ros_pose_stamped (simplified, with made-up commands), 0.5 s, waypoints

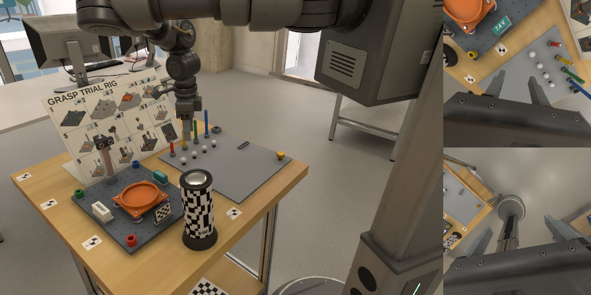R 330 -201 489, 0 0 -100, 0 -100 0, 110. L 361 432 162, 0 0 -100, 93 -36 0, 49. Base. Camera -428 604 601, 80 -28 -53, -34 -94 -1
right_pose: {position: {x: 0.3295, y: -0.2014, z: 0.4891}, orientation: {x: -1.000, y: 0.000, z: -0.001, w: 0.001}}
right_gripper: {position: 0.1100}
left_pose: {position: {x: 0.3608, y: 0.4322, z: 0.1624}, orientation: {x: -0.825, y: -0.566, z: 0.000, w: 0.001}}
left_gripper: {position: 0.0495}
base: {forward: 0.0000, left: 0.0000, turn_left: 0.000}

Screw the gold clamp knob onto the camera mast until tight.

right_pose: {position: {x: 0.3298, y: -0.2015, z: 0.4891}, orientation: {x: -1.000, y: 0.000, z: -0.002, w: 0.001}}
left_pose: {position: {x: 0.3402, y: 0.2471, z: 0.1118}, orientation: {x: -0.654, y: -0.756, z: -0.001, w: 0.002}}
base: {forward: 0.0000, left: 0.0001, turn_left: 0.000}
